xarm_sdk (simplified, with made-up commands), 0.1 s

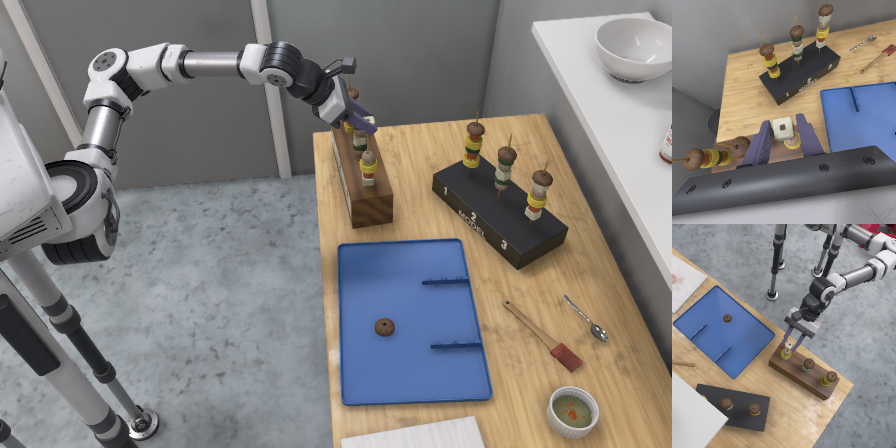R 823 -24 263, 64 -30 -71, -41 -91 1, 34. Base. Camera 277 -837 1044, 33 58 -74, 84 -54 -5
arm.set_servo_cartesian([823.0, -24.3, 262.6, 179.5, -45.1, -24.0])
arm.set_gripper_position(261)
base.move(0.0, 0.0, 0.0)

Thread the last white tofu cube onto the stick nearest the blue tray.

arm.set_servo_cartesian([822.4, -24.2, 267.0, 180.1, -42.6, -24.4])
base.move(0.1, 0.1, 0.0)
